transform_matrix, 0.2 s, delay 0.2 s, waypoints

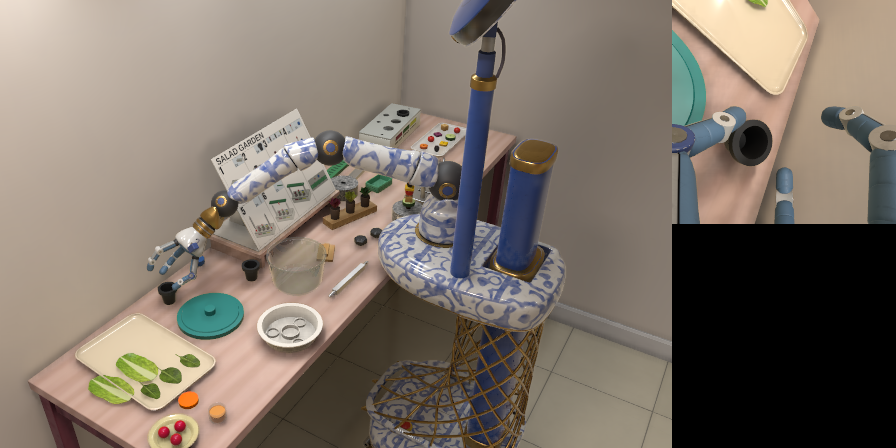R 626 557 957, 30 73 -61, 92 -5 39, 78, tips 0 -47 147, 41 23 147, -40 24 147. Base. Camera -552 1539 2074, 45 -71 -55, -84 -54 0
matrix: -0.255 0.918 0.305 0.626 0.682 -0.053 0.729 0.557 0.685 0.394 -0.613 0.957; gripper: 0.078; thumb: 0.000 -0.047 0.147; index: 0.041 0.023 0.147; middle: -0.040 0.024 0.147
base: 0.000 0.000 0.000

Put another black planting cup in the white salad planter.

matrix: -0.255 0.918 0.305 0.629 0.683 -0.053 0.729 0.563 0.685 0.394 -0.613 0.924; thumb: 0.000 -0.048 0.147; index: 0.040 0.023 0.147
